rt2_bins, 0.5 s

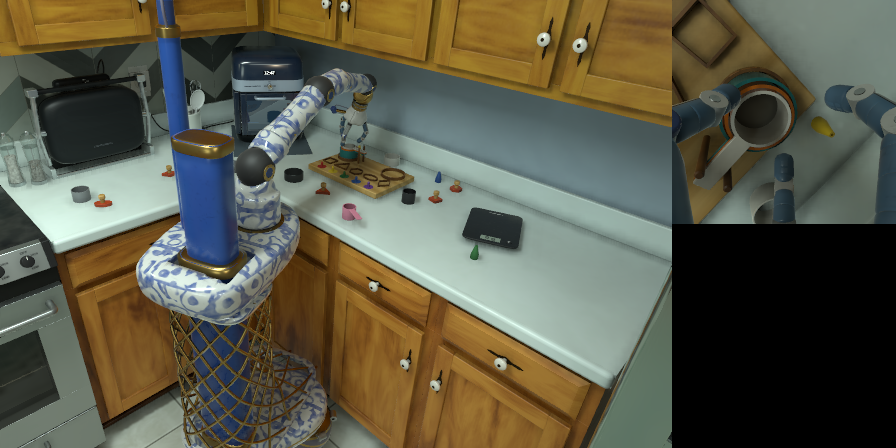R 724 -21 110, 19 31 -93, 98 -8 18, 73, tips 0 -45 147, 37 21 147, -39 22 147. Base. Camera -1049 -700 795, 81 32 -50, 40 -92 4

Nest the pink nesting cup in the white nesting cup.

0 68 103 141 132 123 120 143 128 131 128 127 128 128 131 127 128 128 128 128
